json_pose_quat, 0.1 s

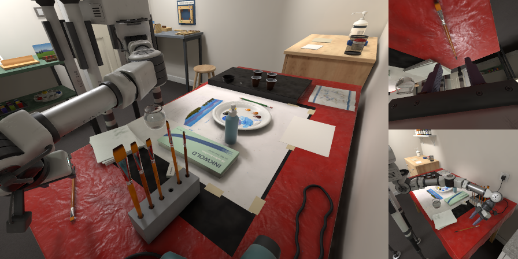R 525 -477 87, -57 25 -79, -40 -92 0, 46. Base. Camera 975 -490 417, -55 62 -56, 77 64 -4
{"arm": {"position": [0.525, -0.477, 0.087], "rotation": [0.066, -0.925, 0.195, 0.320], "gripper": 0.046}, "base": [0.000, 0.000, 0.000]}

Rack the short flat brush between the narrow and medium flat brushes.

{"arm": {"position": [0.504, -0.468, 0.055], "rotation": [0.068, -0.926, 0.188, 0.321], "gripper": 0.023}}
